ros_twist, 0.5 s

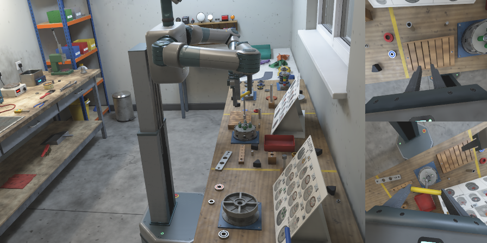R 449 -15 278, 1 1 -100, 54 84 1, 99. L 378 243 129, 0 0 -100, 1 -100 0, 29. Base. Camera 543 -1889 953, -22 89 -40, 98 20 -10

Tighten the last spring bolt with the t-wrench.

right_twist: {linear: {x: -0.001, y: -0.022, z: 0.006}, angular: {x: -0.01, y: -0.02, z: 1.88}}
right_gripper: {position: 0.088}
left_twist: {linear: {x: 0.000, y: 0.000, z: 0.000}, angular: {x: 0.00, y: 0.00, z: 0.00}}
left_gripper: {position: 0.029}
cmd_vel: {linear: {x: 0.000, y: 0.000}, angular: {z: 0.000}}
